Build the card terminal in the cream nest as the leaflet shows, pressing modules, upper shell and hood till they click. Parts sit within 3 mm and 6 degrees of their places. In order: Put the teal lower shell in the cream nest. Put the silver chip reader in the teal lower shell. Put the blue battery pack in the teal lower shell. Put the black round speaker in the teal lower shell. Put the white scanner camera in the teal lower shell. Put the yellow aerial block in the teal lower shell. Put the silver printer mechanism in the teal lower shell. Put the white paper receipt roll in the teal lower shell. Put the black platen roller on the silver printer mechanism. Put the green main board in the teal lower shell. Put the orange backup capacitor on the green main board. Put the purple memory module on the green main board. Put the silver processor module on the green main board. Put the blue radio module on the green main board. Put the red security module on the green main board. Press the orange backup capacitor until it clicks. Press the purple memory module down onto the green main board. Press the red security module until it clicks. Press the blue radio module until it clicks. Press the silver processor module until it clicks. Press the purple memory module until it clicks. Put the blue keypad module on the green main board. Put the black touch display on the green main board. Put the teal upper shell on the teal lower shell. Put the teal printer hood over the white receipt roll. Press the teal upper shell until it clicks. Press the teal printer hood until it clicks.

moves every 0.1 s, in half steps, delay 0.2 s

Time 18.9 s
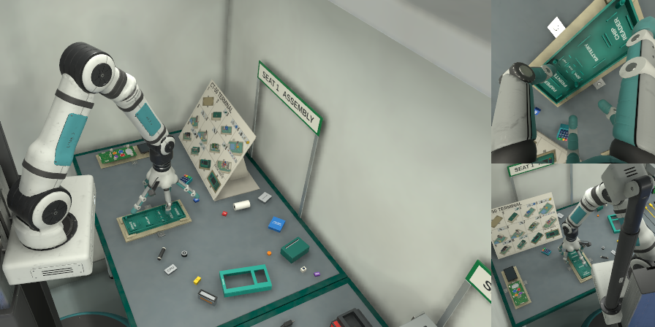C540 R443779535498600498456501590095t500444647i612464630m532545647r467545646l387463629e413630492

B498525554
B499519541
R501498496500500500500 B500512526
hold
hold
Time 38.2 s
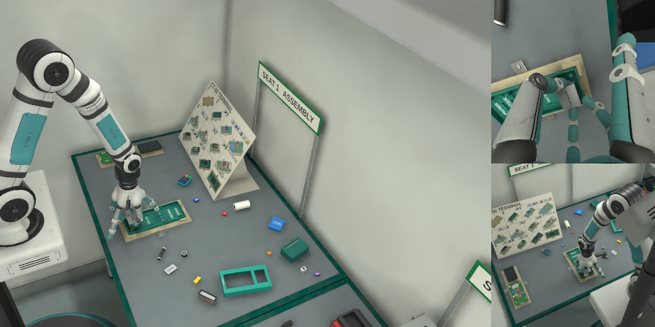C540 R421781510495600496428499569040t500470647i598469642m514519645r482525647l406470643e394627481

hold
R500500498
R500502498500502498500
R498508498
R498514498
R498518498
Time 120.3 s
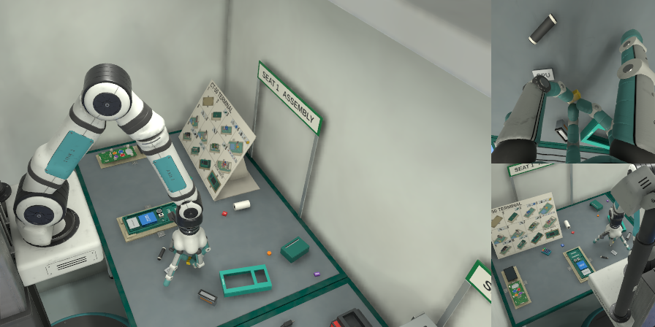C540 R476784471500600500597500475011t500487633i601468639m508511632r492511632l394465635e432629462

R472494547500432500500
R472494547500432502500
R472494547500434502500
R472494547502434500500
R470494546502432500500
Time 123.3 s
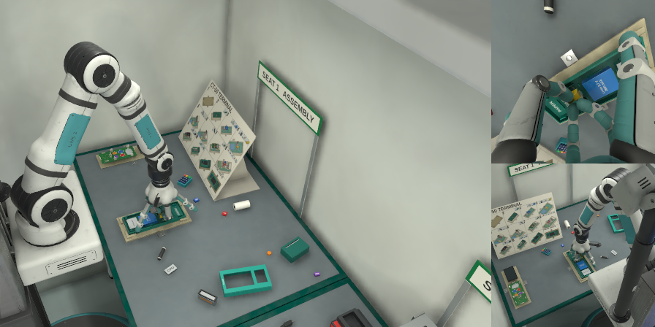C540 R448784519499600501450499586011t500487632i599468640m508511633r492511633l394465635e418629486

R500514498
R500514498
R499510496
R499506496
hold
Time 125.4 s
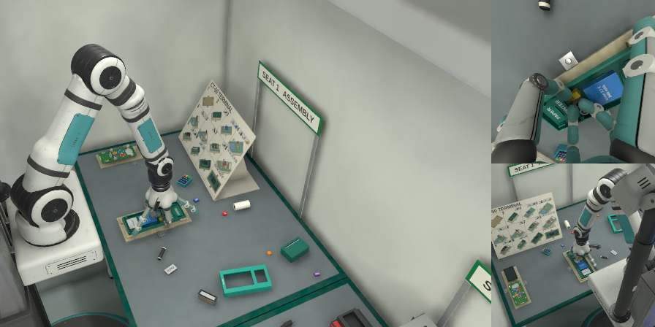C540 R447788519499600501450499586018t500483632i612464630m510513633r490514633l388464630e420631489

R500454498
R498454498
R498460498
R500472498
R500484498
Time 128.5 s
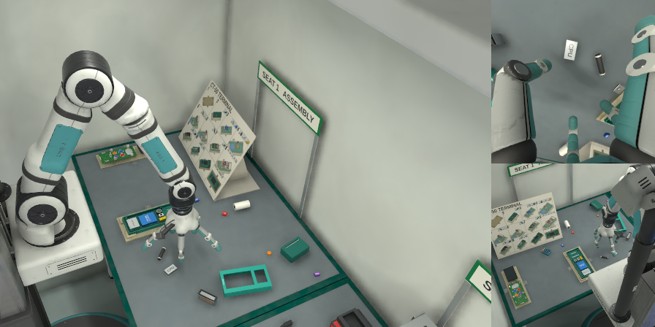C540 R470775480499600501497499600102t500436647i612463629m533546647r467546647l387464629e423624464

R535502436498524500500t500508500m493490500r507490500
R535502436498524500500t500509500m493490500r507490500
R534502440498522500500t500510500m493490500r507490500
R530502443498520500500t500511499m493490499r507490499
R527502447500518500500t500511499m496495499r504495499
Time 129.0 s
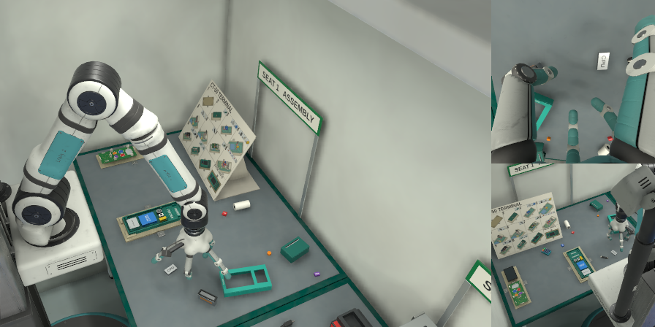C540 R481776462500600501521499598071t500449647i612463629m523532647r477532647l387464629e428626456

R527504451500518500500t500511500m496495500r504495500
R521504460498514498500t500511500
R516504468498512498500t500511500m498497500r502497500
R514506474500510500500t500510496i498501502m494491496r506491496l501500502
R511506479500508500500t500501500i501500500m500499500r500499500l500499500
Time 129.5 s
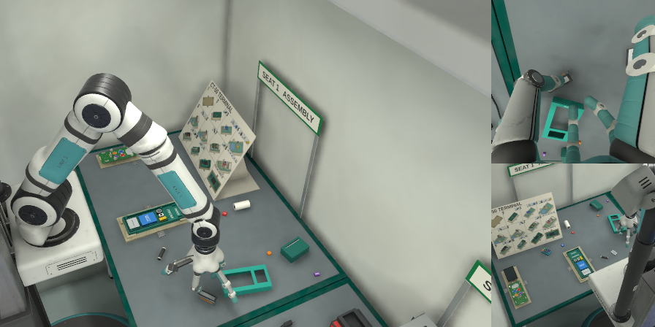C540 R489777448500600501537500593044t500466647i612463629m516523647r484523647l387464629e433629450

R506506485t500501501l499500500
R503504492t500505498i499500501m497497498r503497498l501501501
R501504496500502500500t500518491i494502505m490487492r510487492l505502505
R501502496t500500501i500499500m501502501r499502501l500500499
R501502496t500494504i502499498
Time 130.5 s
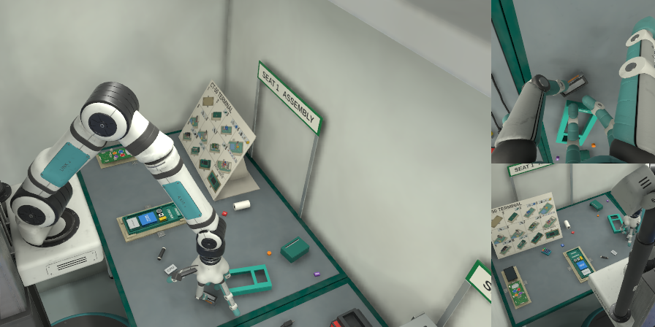C540 R493780443500600501544500590035t500474647i611464631m515521647r485521647l391465633e437632447

hold
hold
R496498499
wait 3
R498512500500502498500
R498524502
R498526500
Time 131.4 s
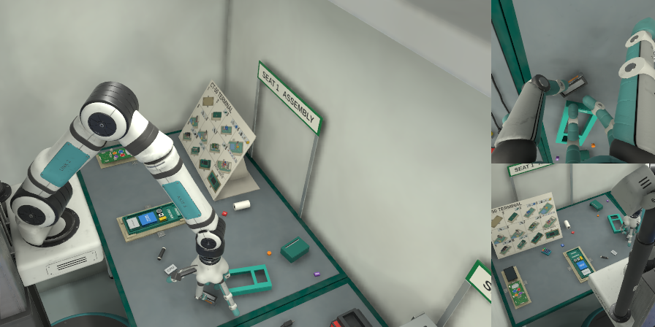C540 R492780443500600501544500590035t500474647i611464631m515521647r485521647l391465632e437632447

R498524500
R498518500
R498510500
R498504500
hold
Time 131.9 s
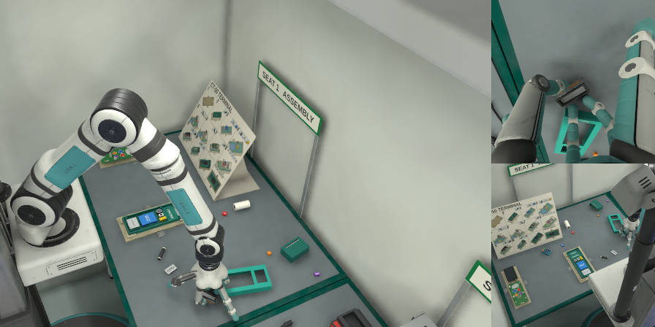C540 R492787443500600501545499589035t500474647i611464631m515521647r485521647l391465632e442635447

hold
Rt500502500i502499498m499498500r501498500
Rt500505500m497495500r503495500
Rt500508500m495493500r505492500
Rt500510500m493491500r507491500
Rt500506500m496495499r504495499
Rt500501500m496495499r504495499
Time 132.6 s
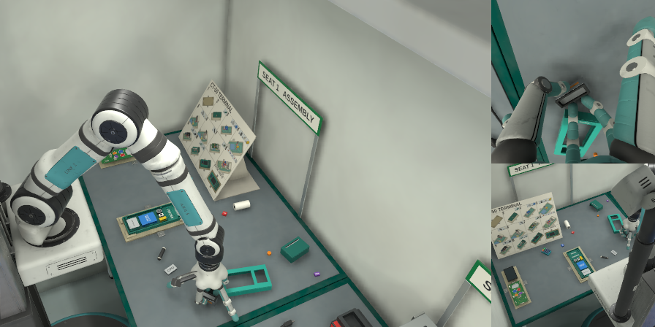C540 R492787443500600501545499589029t500478647i612464630m513518647r487518647l391465632e442636447

Rt500504498m498497498r502497498l497499497
Rt500508496i498500501m497495497r503495497l499499499
Rt500512494i495502505m496493496r504493496l502500502
Rt500511494i493503506m497493496r503493496l505501504
Ri494502505l507502505
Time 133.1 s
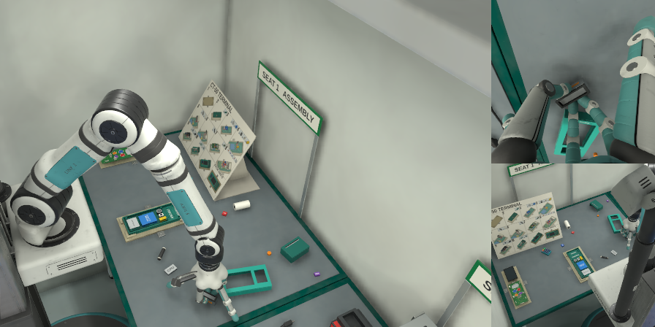C540 R492787443500600501545499589016t500482648i611464631m508513647r491513647l391465633e442636447

Ri494502504l506502505
Rt500509495i494502504m498493496l506502504
Rr502493496l506502504
Ri494502504l504501503
Ri494502504l504502503
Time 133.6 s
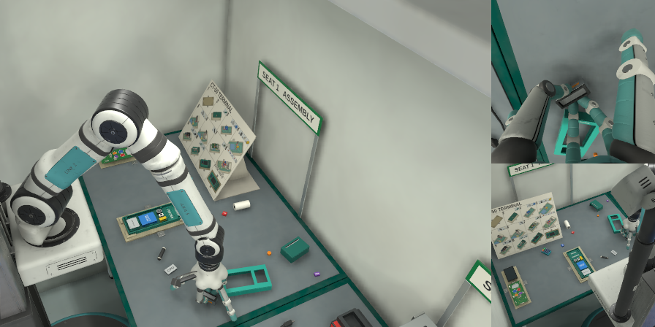C540 R492787443500600501545499589015t500483647i601467639m508513647r492513647l398467638e442636447

hold
Rm499493497r501493497l499500500
hold
hold
R498496498
R498486500
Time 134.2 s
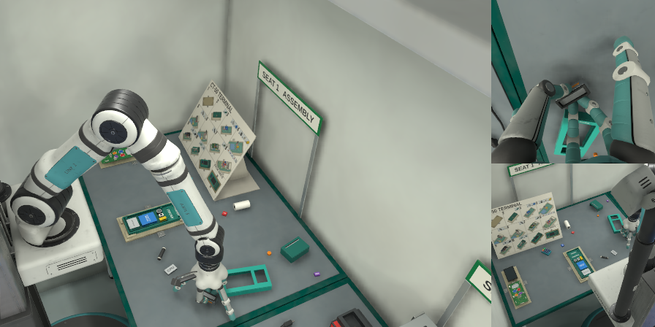C540 R492787443500600501545499589015t500483647i594470644m508512646r491512646l402468642e442636447

R496478503
R487470522500504500500
R478466544500510500500t500511494m500493497r500492497l498499498
R469470567500514500500
R461478584500518500500
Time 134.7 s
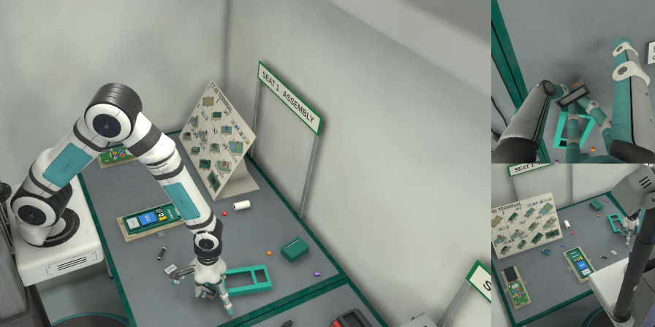C540 R491782446500600501547499588015t500483647i594470644m509512646r491512646l403469642e439633448

R458486591500520500500
R458490591500520502500
R458492591502518502500
R456492591502518500500
R456492591502520500500
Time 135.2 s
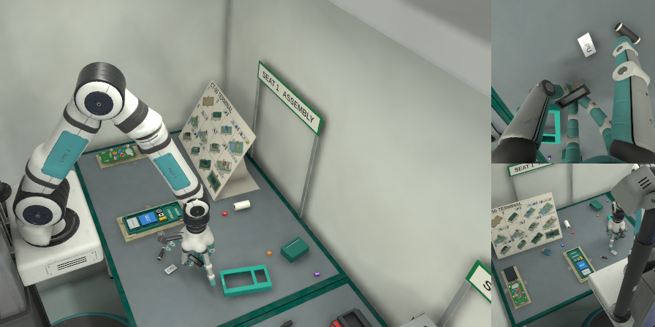C540 R480778470500600499561500579015t500483647i594470644m509512646r491512647l405469643e430627459

R458492591502520500500
R458494591502520500500
R458494591502520500500m501493498r499492497
R458492591502520500500
R458492589502518500500
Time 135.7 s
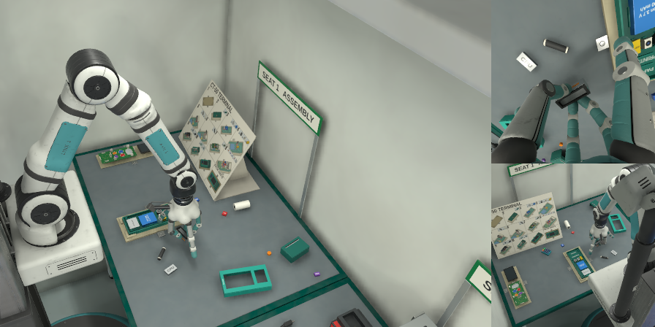C540 R468776495500600500575500566015t500483647i594470644m509512646r491512647l405469643e423626470

R458494587502518502500
R461498584502518502500
R468502572502516500500
R474506557502512500500
R483510536502508500500
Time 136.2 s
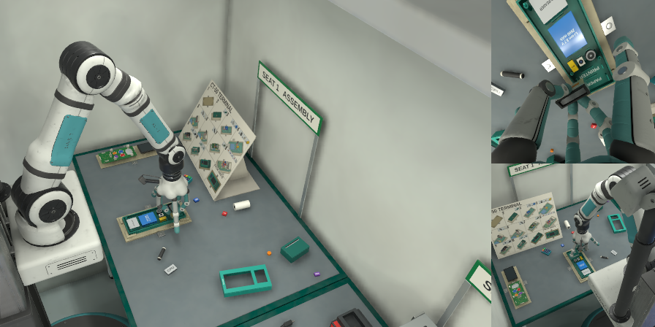C540 R456775520500600499586500552015t500483647i594470644m509512647r491512647l405469643e417626481

R491512519
R495506505502502500500m502492497
hold
hold
hold
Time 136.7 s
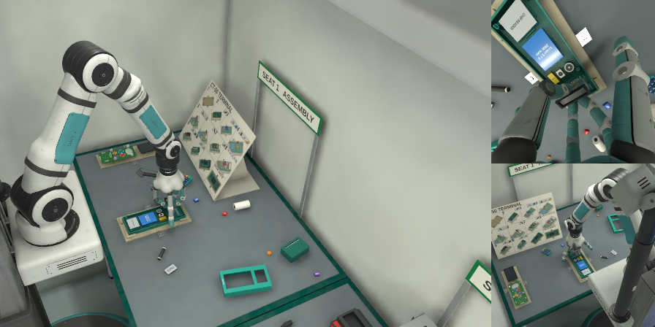C540 R453778527500600500588500547015t500483647i594470644m509512647r491512647l405469643e417629487

hold
hold
R501498496
hold
hold
R500498498t500512494m502493498r498493498
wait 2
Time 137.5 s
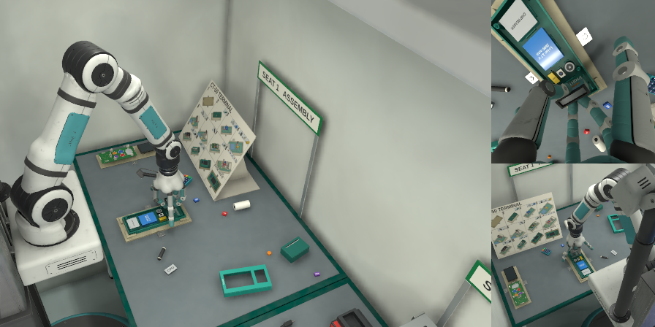C540 R453778527500600500588500547015t500483647i594470644m509512647r491512647l405469643e417629487

R501502496500500502500
R501506496
R500506498500500502500
R500504498
R500506498
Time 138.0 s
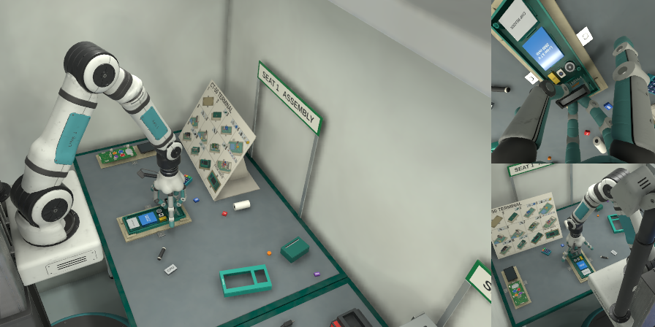C540 R453779527499600500588501547016t500483647i594470644m509512647r491512647l405469643e418629487

R500510498
R500512498
R498512498
R498512498
R498510498
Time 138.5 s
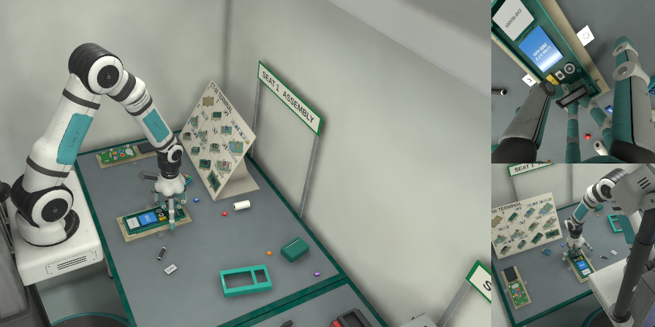C540 R454782527499600500588501547016t500483647i594470644m509512647r491512647l405469643e420631489

R501508496
R501506496
hold
R498498498
hold
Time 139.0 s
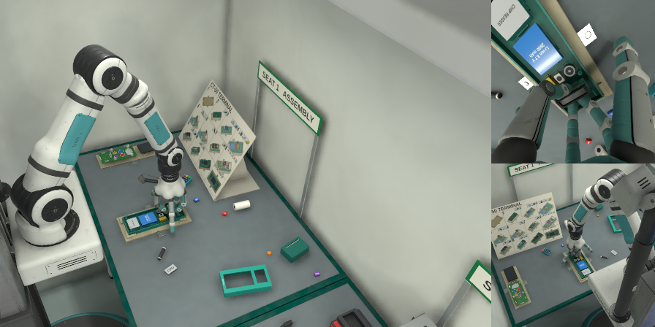C540 R454785527499600500588501547016t500483647i594470644m509512647r491512647l405469643e421633490

hold
Rt500506497m501496499r500496499l497499498
Rt500501500m500499500r500499500l499500500
Rt500499500m500501500r499500500
Rm501501500r499501500
Rt500499499
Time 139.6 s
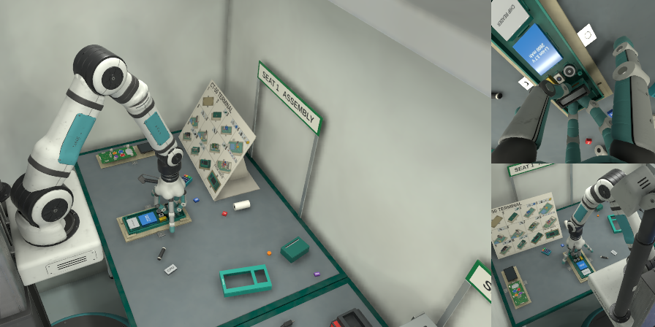C540 R453785527499600500588501547017t500482648i594470644m509513647r491513647l406469644e421633490

Ri501500499m502501500r498501500
Rt500496499i504499497m504504499r496505499l496499497
Rt500493499i511496493m505507499r495507499l490497493
Rt500490500i513496491m506509500r494509500l487496491
Rt500489500i511496492m507510500r494509500l488496490
Rt500489500m507510500r493509500l494498494
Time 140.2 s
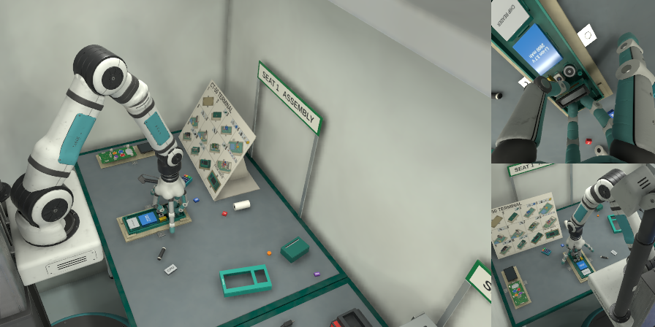C540 R453785527499600500588501547030t500476646i601467639m513518646r486518646l399467639e421633491

Rt500487500m507510500r493510500l494498494
Rt500488500i504499496m507510500r493510500
Ri504499496m506508500r494509500
hold
Ri502499498r498503500
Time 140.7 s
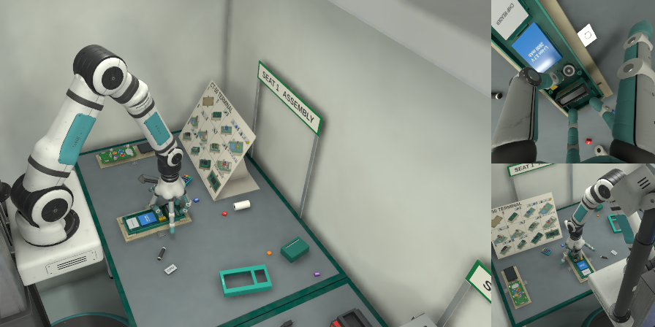C540 R453785527499600500588501547065t500458646i609465633m523532646r477532646l393465634e421633491

hold
hold
R500492498
R500482498i504499496
R509476493502502500500
R524474483500506500500i503499498
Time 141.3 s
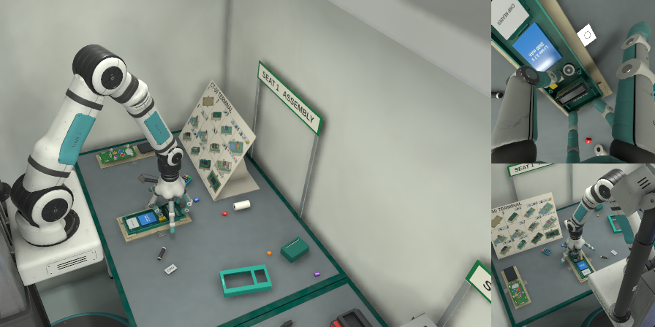C540 R454784527499600500588501547073t500455646i608465634m526536646r474536646l392465634e421632490

R546478472498510498500
R565486462498514498500i504499496
R576492456498516498500i504499496
R583496454498518498500i503499497
R586498457498518498500
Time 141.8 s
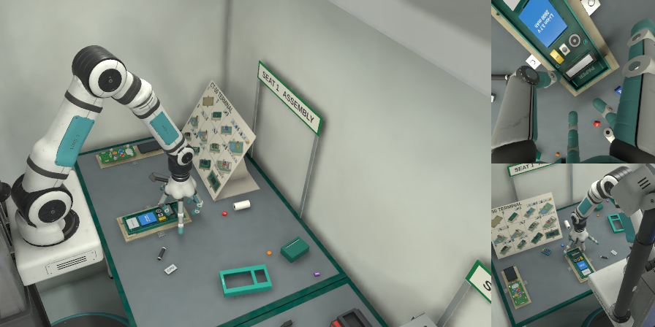C540 R466779520500600500592501539073t500455646i611464631m526536646r474536646l392465634e423630485

R588498463498518498500
R588498473498518498500
R591498484496518497500
R589498498496518497500
R587500511499518496500
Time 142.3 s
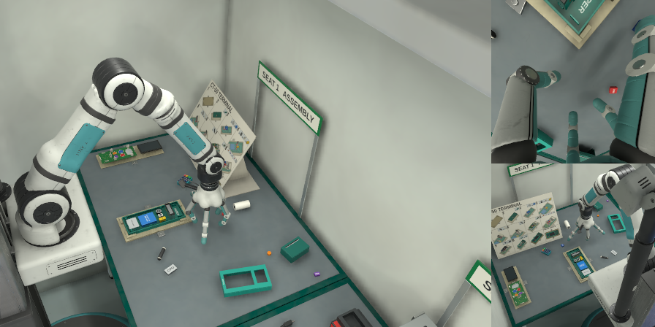C540 R490778511500600498597500522073t500455646i613464629m526536646r474536646l392465634e434635480

R581500525499516496500
R576500536498512498500
R568500553498512498500
R559500572498514498500
R536498577500512498500
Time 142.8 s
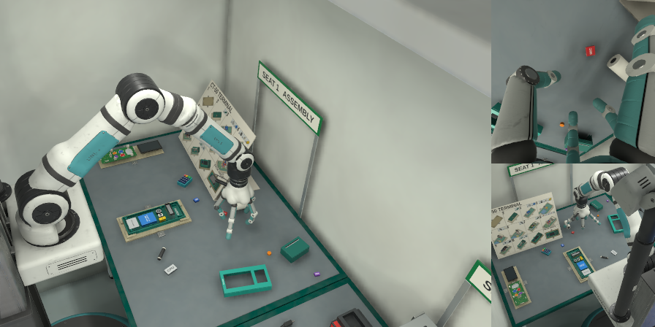C540 R513779518502600496600499508073t500455646i613464629m526536646r474536646l392465634e445646484

R506498573500508498500
R488500557
R485502538
R489502519
hold
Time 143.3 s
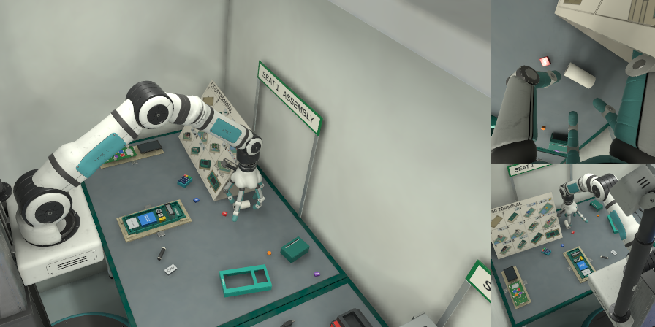C540 R518779537502600494600498500073t500455646i613464629m526536646r474536646l392465634e448657493

hold
hold
R498510498500502500500
R499522496
R499526496
R501522496
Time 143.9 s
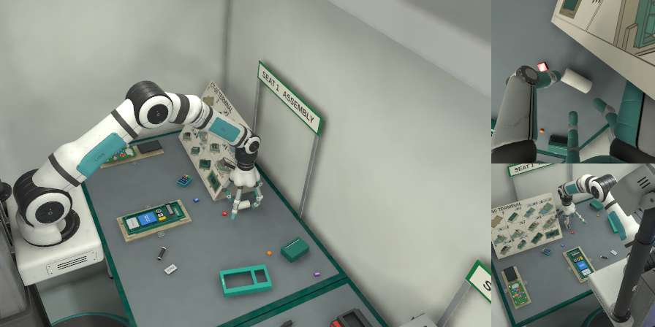C540 R517781539502600494600498499073t500455646i613464629m526536646r474536646l392465634e448658495

R500516498
R498510498
R498506498
hold
hold
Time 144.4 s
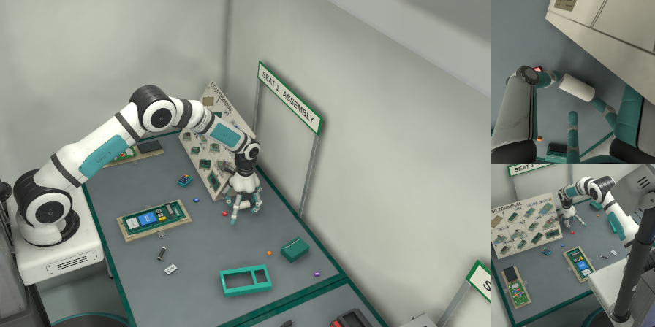C540 R517786539502600494600498499073t500455646i613464629m526536646r474536646l392465634e449661496

hold
Rt500503500m498498500r502497500
Rt500506500m496495500r504495500
Rt500509500m494492500r506492500
Rt500502500m500499500r500499500
Rt500504499i497501503m498497499r502497499l497499497
Rt500504499i495502505m498497499r502497499l500500499
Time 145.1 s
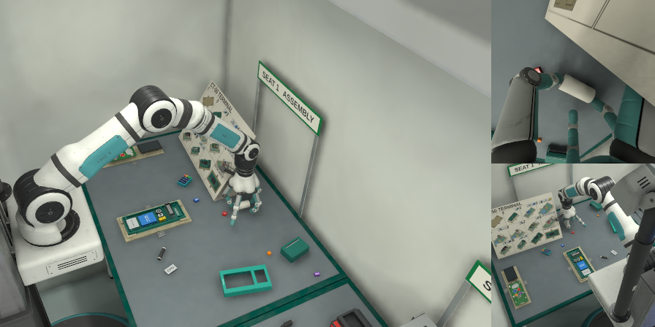C540 R517787539502600494600498499062t500461646i613464629m523532646r477532646l392465634e450661496

Rt500505499i494502505l501500501
Ri494502505l501500501
Ri494502505m498496499l501500500
Ri494502505r501499500
Rl501500501
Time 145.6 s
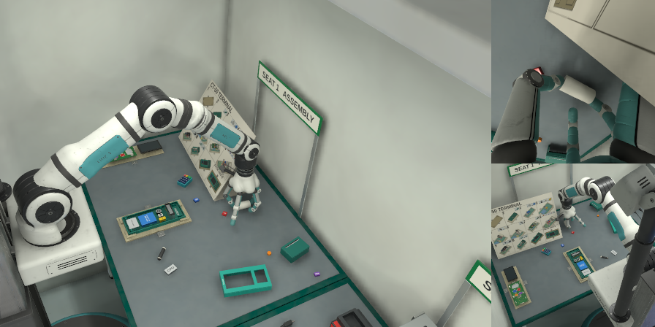C540 R517787539502600494600498499056t500464646i607466634m522531646r480528646l394466636e450661496

Ri498500501l505502503
hold
Rm498495499l503501502
Ri498501501l503501502
R498496498
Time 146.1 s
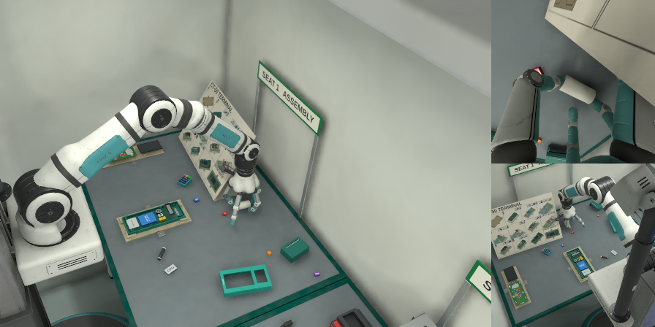C540 R517787539502600494600498499055t500464646i601467639m522531646r480527646l400468639e450661496

R498490498i497501502
R498480498
R500470486502494500500
R500458468502484500500
R497454443500472500500
